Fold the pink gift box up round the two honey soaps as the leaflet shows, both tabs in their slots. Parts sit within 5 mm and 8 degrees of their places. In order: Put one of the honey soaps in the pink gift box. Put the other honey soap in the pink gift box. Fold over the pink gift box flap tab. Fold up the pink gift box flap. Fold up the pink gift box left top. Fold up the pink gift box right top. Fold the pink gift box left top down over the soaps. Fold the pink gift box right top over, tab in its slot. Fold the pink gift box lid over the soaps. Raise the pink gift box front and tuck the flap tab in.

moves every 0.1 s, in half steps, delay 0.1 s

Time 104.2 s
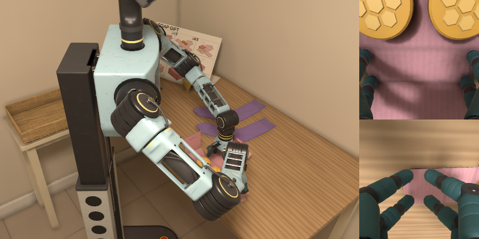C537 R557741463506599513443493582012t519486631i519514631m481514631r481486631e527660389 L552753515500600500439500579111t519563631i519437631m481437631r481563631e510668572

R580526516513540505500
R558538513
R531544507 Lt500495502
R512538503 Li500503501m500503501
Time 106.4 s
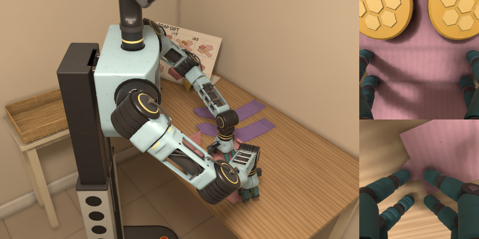C537 R571751469512599505470499595014t518482632i519513631m481513631r481487631e530666406 L552753515500600500439500579110t518563631i519437631m481436631r481563631e510668572

Rt500507497i500495498m500495498r500505498 Lr500495502
Rt501505498i500500499m500501500r500500499 Li500503502
Rt501503499i500503501r500497501 Lt500496502m500503501
R494500507500500500500i500506502m500506502r500494502
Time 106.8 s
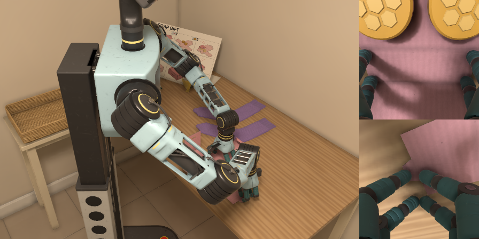C537 R571751469512599504470499595009t518483631i519508629m481509629r481492629e530666406 L552753515500600500439500579110t518563631i519437631m481437631r481563631e510668572

R494500509492500498500t500504500
R494500509490500498500t500505499
Rt501506499i500504502 Lt501496501
Rt501508498i500505502
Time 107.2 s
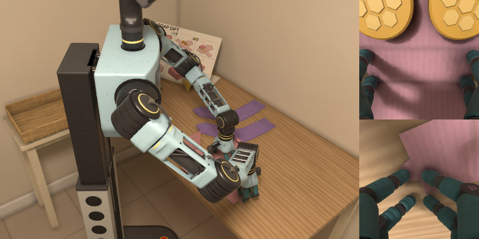C537 R570751470513599500470504595013t518482632i519511630m481513631r481487631e530666408 L552752515500600500439500579110t518563631i519437631m481437631r481563631e510668572

Ri500506502 Li500503501r500495501
R500500500t501509497 L500500500
Rt501510496i500507502
Ri500507503
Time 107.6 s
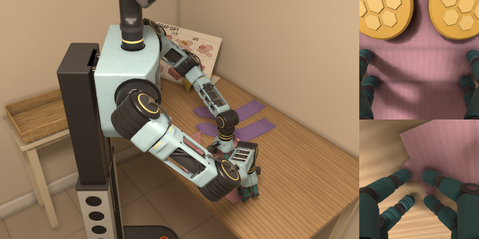C537 R571751469513599500470504595013t519483632i519512630m481514631r481487631e530666408 L552752515500600500439500579109t519562631i519437632m481437631r481562631e510668572

Rt500509497 Li500502500m500502501
Rt500509497 Lr500498501
R495502505 Lm500501501
R493502511496502499500 L495508503t499499500i500500499r500499501
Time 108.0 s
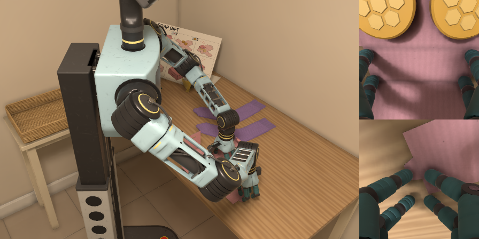C537 R571751469513599500470504595013t519485631i519514631m481514631r481487631e530666408 L552752515500600500439500579106t519561632i519439632m481439632r481561632e510668572

R490500516491502496500 L493516504i500499500m500500501r500499501
R490500518485502494500t500509497 Lm500499500r500499500
R490500518483500494500 Lt500499500r500499500
R492498517487500495500 L493516503i500499500r500500501
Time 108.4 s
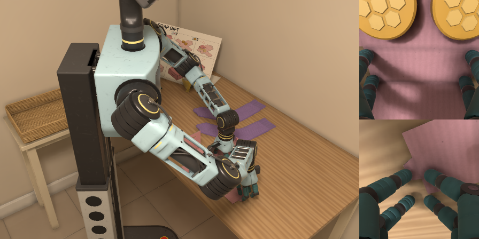C537 R570751470515599494471511595013t518484632i519513631m481514631r481487631e531666412 L552752515501600500439500579107t518562631i519438631m481438632r481561632e510668572

R493496515 Lt500500501i500499500m500499499r500501500
R493494513502500500500t501512495 Lt500501500i500498500
R493492511509500504500
R491494510515502506500i500499499 Lm500498499r500501500
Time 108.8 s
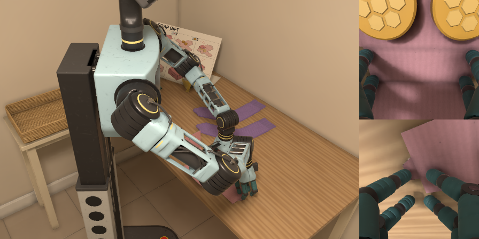C537 R570750471516598489470515594017t519484632i519517633m481514631r481487631e531665413 L552752515500600500439500579108t519563631i519438632m481438632r481562632e510668572

R491496512516502504500t500512495i500497498 Li500497499
R493500511514502503500i500496498
R497496505514500503500t499498501 Lm500498500r500502500
R498490500515500506500t500492504 Lm500498500r500502499
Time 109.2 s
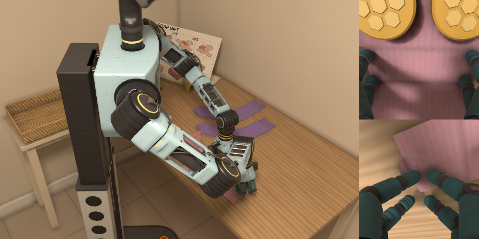C537 R569749473514599497471507595003t519496627i519515631m481514631r481487631e531666410 L552752515500600500439500579109t519562631i519438631m481438631r481561632e510668572

R501484494519500506500t500491504i500499500 Lt500501500r500503499
R509486486518500504500 Li500497499m500497499
R516492477516500504500
R519498472514500503500 Lr500504499
